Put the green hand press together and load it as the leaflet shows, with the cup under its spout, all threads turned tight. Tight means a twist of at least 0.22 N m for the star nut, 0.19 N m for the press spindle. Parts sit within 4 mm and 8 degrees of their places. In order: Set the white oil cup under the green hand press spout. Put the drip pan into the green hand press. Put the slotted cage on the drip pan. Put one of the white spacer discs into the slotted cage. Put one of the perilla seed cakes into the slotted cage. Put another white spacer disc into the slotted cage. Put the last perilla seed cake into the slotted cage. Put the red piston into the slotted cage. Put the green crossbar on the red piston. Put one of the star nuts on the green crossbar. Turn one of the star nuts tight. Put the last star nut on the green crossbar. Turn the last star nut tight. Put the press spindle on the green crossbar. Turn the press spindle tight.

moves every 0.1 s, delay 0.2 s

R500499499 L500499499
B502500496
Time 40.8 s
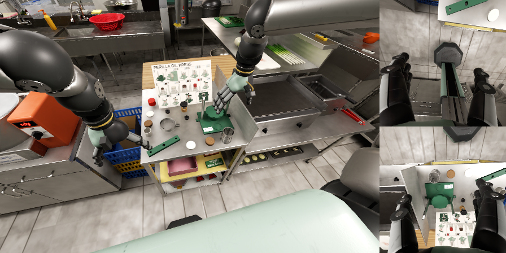C551 R547599359500600499403500477126t500425645i523574647m500574647r477574647e598505309 L448598305500600501597500523126t500576645i523426647m500426647r477426647e386506270

B509499486
L500500499 B517498472
B525496458
R501502503 B532495447
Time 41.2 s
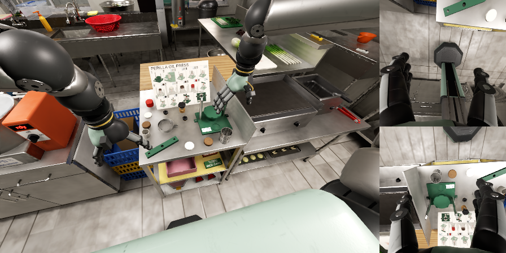C551 R547599360500600499403500477126t500425645i523574647m500574647r477574647e598505311 L448598306500600501597499523126t500576645i523426647m500426647r477426647e386506272

B538494438
B541493432
B543492428
B543492428
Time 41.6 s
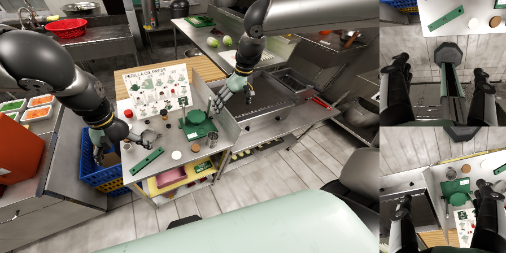C551 R547600359500600499403500477126t500425645i523574647m500574647r477574647e598505309 L448598305500600501597500523126t500576645i523426647m500426647r477426647e386506270

B541492431
B538493436
B533495444
B527496455
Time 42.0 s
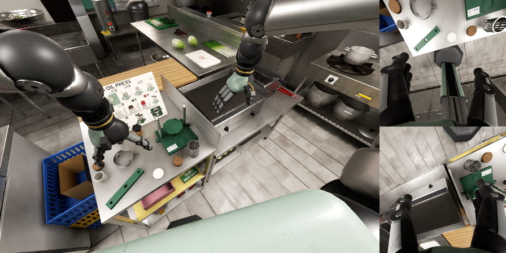C551 R547599359500600499403500477126t500425645i523574647m500574647r477574647e598505308 L448598305500600501597500523126t500576645i523426647m500426647r477426647e386506270

B519497469
B510499483
hold
hold
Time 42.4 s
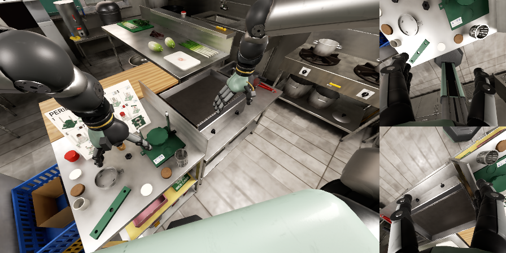C551 R547600358500600499403500477126t500425645i523574647m500574647r477574647e598505307 L448598304500600500597500523126t500576645i523426647m500426647r477426647e385506268

hold
hold
hold
hold
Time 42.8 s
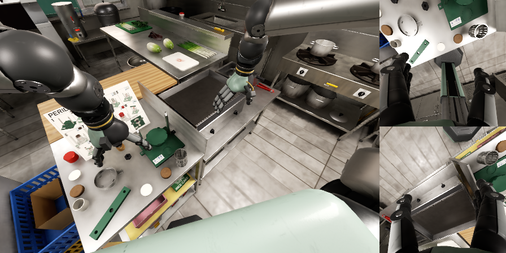C551 R547599359500600499403500477126t500425645i523574647m500574647r477574647e598505310 L448598305500600501597500523126t500576645i523426647m500426647r477426647e386506271

hold
hold
hold
hold
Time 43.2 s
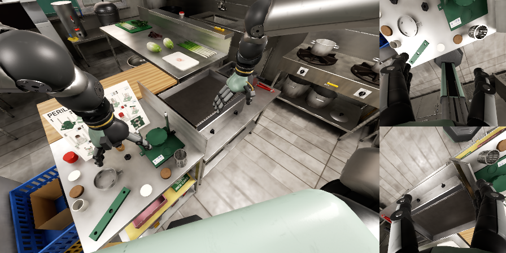C551 R547600359500600499403500477126t500425645i523574647m500574647r477574647e598505309 L448598305500600501597500523126t500576645i523426647m500426647r477426647e386506270

L495503498500498500500
L489509496500495500500t500498500i500502500m500502500r500502500
L479516492500490500500t500495500i500505500m500505500r500505500
L469522488500485500500t500491500i500508500m500508500r500508500
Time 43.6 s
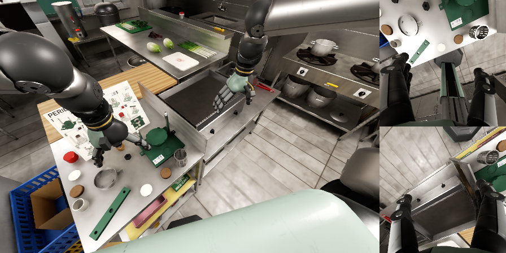C551 R547599359500600499403500477126t500425645i523574647m500574647r477574647e598505309 L446600304500600501596500526126t500575645i523426647m500426647r477426647e384508270

L462528485500482500500t500490500i500510500m500510500r500510500
L457533483500480500500t500490500i500511500m500511500r500511500
L454535482500479500500t500492500i500511500m500511500r500511500e471529471
L455535483500478501500t500493500i500511500m500511500r500511500
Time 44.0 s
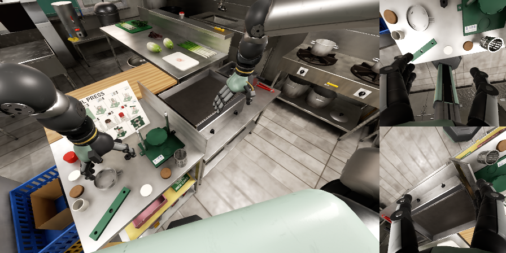C551 R547599359500600499403500477126t500425645i523574647m500574647r477574647e598505309 L430613299500600500586499551110t500565645i523438647m500438647r477438647e371519261

L455535483500478501500t500494500i500511500m500511500r500511500
L455535483500478501500t500494500i500511500m500511500r500511500
L456535484500478501500t500493500i500511500m500511500r500511500
L456536483500479501500t500492499i500510500m500510500r500510500
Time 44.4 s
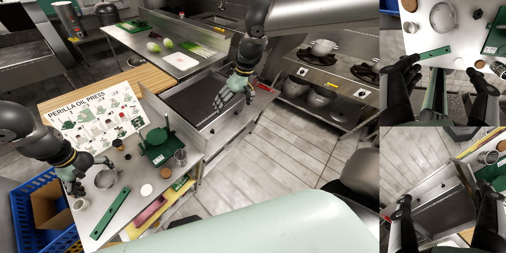C551 R547600359500600499403500477126t500425645i523574647m500574647r477574647e598505309 L410629293501600500564499577090t500558646i523450647m500450647r477450647e360533245

L457536484501479501500t500491499i500505500m500505500r500505500
L458536484501479501500t500490500i500503500m500503500r500503500
L461534485500481501500t500490500e496526472
L465532486500483501500t500496500i500505499m500505499r500505499e498522478
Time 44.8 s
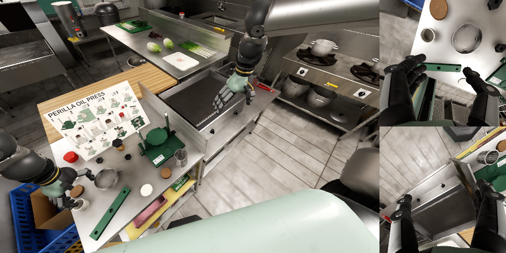C551 R547599359500600499403500477126t500425645i523574647m500574647r477574647e598505309 L391645286501600500536499593073t500549645i523459647m500459647r477459647e355546229

Re498501502 L474526490500487501500t500501500i500501500m500501500r500501500e499515486
L483519494500491501500t500500499
L491513496500495501500t500499500i500499500m500499500r500499500
L497507498501498500500t500489499i500504499m500504499r500504499
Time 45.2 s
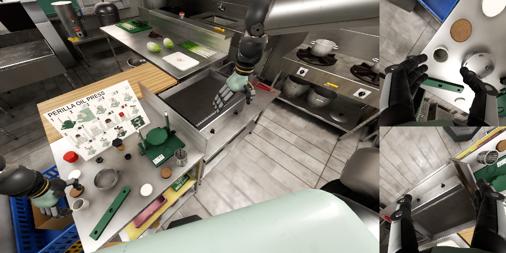C551 R547599359500600499403500477126t500425645i523574647m500574647r477574647e598505309 L378657282500600500516500599067t500546645i523461647m500461647r477461647e355553222

L500503499t500499500i500499500m500499500r500499500
Lt500499500i500499500m500499500r500499500
Lt500501500
hold
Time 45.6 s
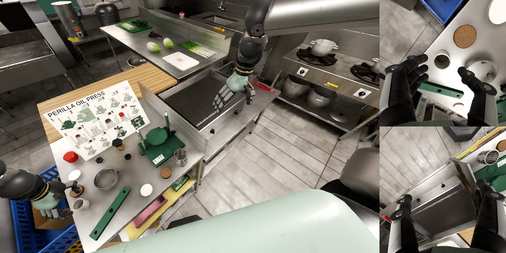C551 R547599359500600499403500477126t500425645i523574647m500574647r477574647e598505309 L377659282501600500514500599063t500542645i523461646m500461646r477461646e355553221

hold
hold
L502498499
hold
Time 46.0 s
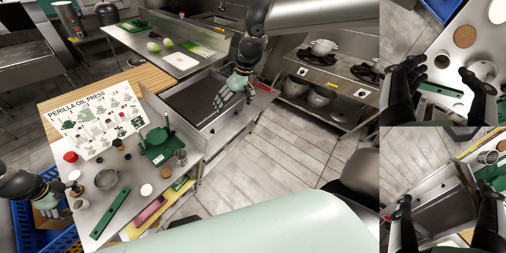C551 R547599359500600499403500477126t500425645i523574647m500574647r477574647e598505309 L377659282501600500514500599064t500542645i523460646m500460646r477460646e355553221

hold
L501499499
hold
hold
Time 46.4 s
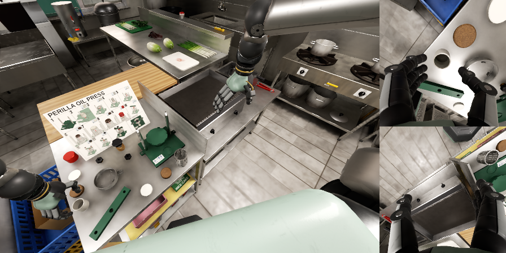C551 R547599359500600499403500477126t500425645i523574647m500574647r477574647e598505309 L378659282501600500514500599064t500542645i523460646m500460646r477460646e355553221

L501507498t500496500i500503500m500503500r500503500
L502516497500500501500t500497500i500501500m500501500r500501500
L502521498t500492499i500504500m500504500r500504500e501507510
L501522499t500498500i500502500m500502500r500502500e502510511
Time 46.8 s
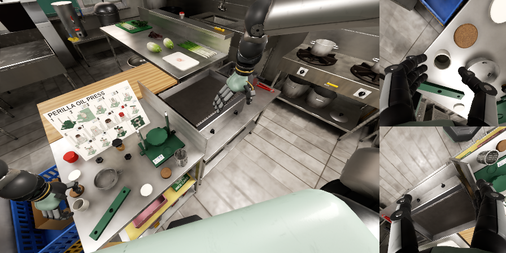C551 R547599359500600499403500477126t500425645i523574647m500574647r477574647e598505309 L378663281500600500514500599061t500540645i523462646m500462646r477462646e355554222

L501520498t500496500i500506500m500506500r500506500
L501513498500500500500t500494500i500508500m500508500r500508500
L501506499t500491500i500511500m500511500r500511500
Lt500488500i500512500m500512500r500512500
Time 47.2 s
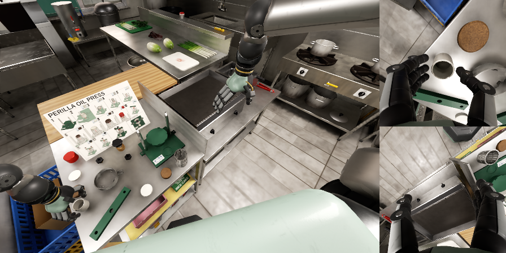C551 R547600359500600499403500477126t500425645i523574647m500574647r477574647e598505309 L378672281500600500514500599052t500536645i523466647m500466647r477466647e355557226

Lt500495500i500507500m500504500r500507500
Lt500496499i500500499m500503499r500500499
Lt500490497i500500499m500507498r500500499
Lt500486496i500502499m500509498r500502499
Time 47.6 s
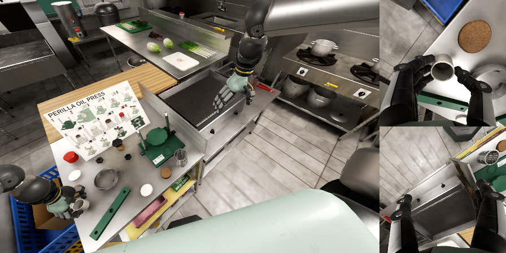C551 R547599359500600499403500477126t500425645i523574647m500574647r477574647e598505309 L378672281500600500514500599044t500531645i523476646m500469647r477476646e355557226

L500499499t500487496
L500496499t500486496i500505499m500514497r500505499
L501491499t500487497i500505499m500517497
L501485500i500506499m500517496r500504499
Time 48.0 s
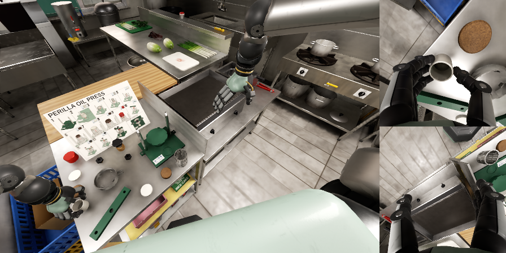C551 R547599359500600499403500477126t500425645i523574647m500574647r477574647e598505309 L378672281500600500514500599043t500528644i523476646m500467647r477477646e355557225

L501482500
L501482499
L501485499
L501491499
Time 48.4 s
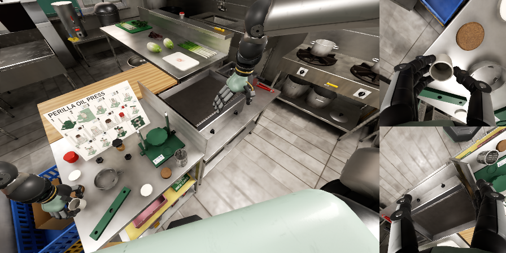C551 R547599359500600499403500477126t500425645i523574647m500574647r477574647e598505309 L378665281500600500514500599042t500528644i523478646m500469647r477479645e355556222

hold
hold
hold
L503494501
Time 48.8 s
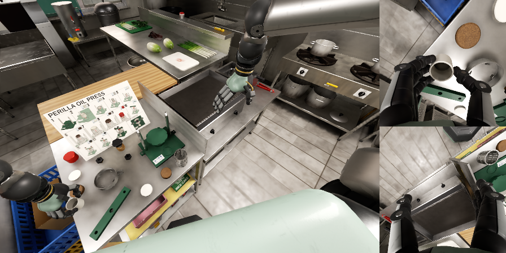C551 R547599359500600499403500477126t500425645i523574647m500574647r477574647e598505309 L378663281500600500514500599042t500528644i523478646m500469647r477479645e355555222

L507489504500501500500
L518485513500502500500
L530484522500504500500
L541486530500505500500e504493549
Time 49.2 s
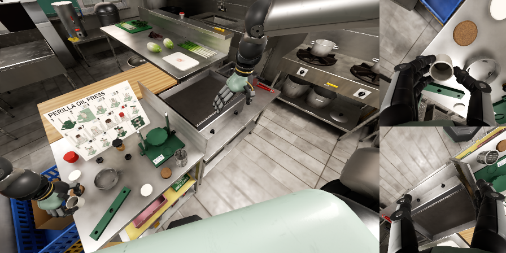C551 R547599359500600499403500477126t500425645i523574647m500574647r477574647e598505310 L381659284500600500516500599042t500528644i523478646m500469647r477479645e355555225

L547489534500506500500e509493558
L550490537500507500500e515494562
L551491536500507500500e519494562
L551490536500507500500
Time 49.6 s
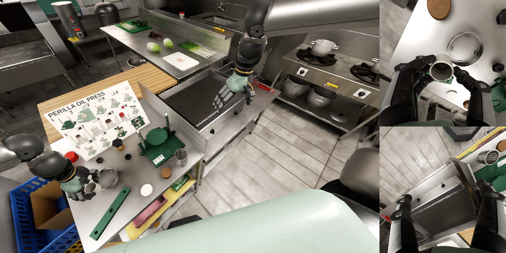C551 R547599359500600499403500477126t500425645i523574647m500574647r477574647e598505309 L401654298499600500525501597042t500528644i523478646m500469647r477479645e359552248

L549491535500507500500
L549491535501507499500
L550491535501506499500
L550491535500506499500e541495547
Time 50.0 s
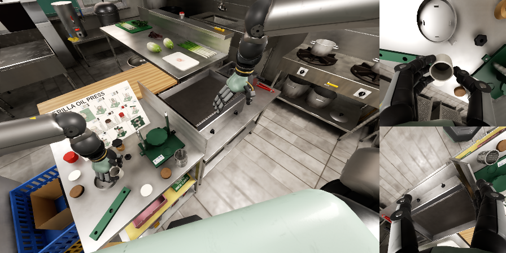C551 R547599359500600499403500477126t500425645i523574647m500574647r477574647e598505309 L422650314499600500535500594042t500528644i523478646m500469647r477479645e371550272

L550491536500507500500e547486546
L548491536501507500500e548485540
L548491535501507500500e550492535
L548494535501507500500e551499531
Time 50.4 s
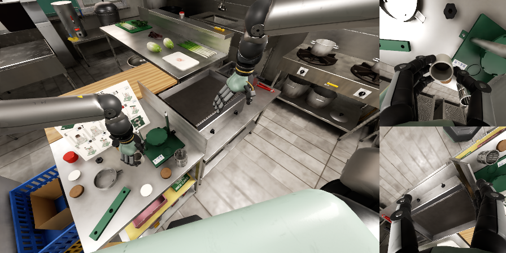C551 R547599359500600499403500477126t500425645i523574647m500574647r477574647e598505309 L444646330500600500544501590042t500528644i523478646m500469647r477479645e391546292

L547500534501506499500e550504526
L540512528501505499500
L530523521501504500500
L516527511501503500500
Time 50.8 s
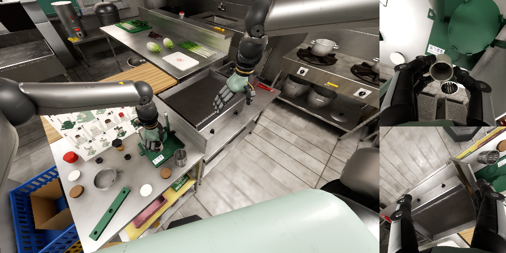C551 R547599359500600499403500477126t500425645i523574647m500574647r477574647e598505308 L465647345500600500553500585042t500528644i523478646m500469647r477479645e412547303

L506526504
L501518500
L499511498
hold
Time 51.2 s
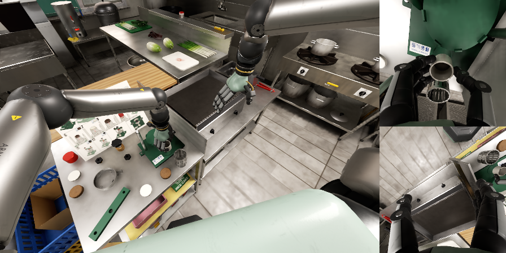C551 R547599359500600499403500477126t500425645i523574647m500574647r477574647e598505308 L470658349500600500555500584042t500528644i523478646m500469647r477479645e420554305

hold
L500499499
Lt500486496i500503499m500516496r500501500
hold
